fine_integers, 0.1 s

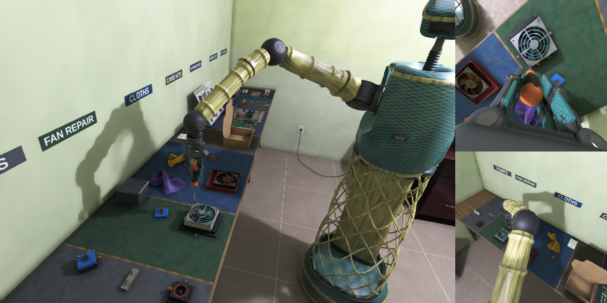R 821 -655 233, 0 0 -100, 88 -47 0, 30. Base. Camera 1503 0 858, -71 -51 -48, -61 79 6
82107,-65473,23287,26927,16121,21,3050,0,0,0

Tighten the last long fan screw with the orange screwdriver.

82115,-65465,23022,27076,15951,134,0,-5,0,1
